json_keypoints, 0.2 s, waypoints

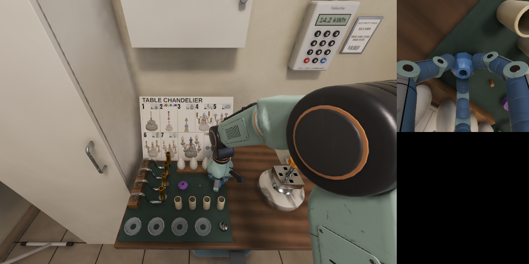R 432 133 45, 0 0 -100, -26 97 0, 25, tips 0 -20 146, 18 10 146, -18 10 146. Base. Head 0 41. Camera 60 210 636, 75 0 -66, 0 -100 0
{"arm": {"points": [432.2, 132.8, 165.0, 437.5, 111.1, 45.0, 426.1, 154.2, 45.0], "thumb": [0.0, -19.9, 146.1], "index": [17.6, 10.4, 146.5], "middle": [-17.7, 10.2, 146.1]}, "base": [0.0, 0.0, 0.000], "head": [0.000, 0.716]}

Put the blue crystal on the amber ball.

{"arm": {"points": [431.2, 123.8, 205.0, 434.6, 109.2, 85.0, 427.0, 138.1, 85.0], "thumb": [0.0, -4.4, 138.1], "index": [-2.3, -1.9, 134.5], "middle": [2.2, -0.9, 135.2]}, "base": [-0.2, 0.2, 0.000]}
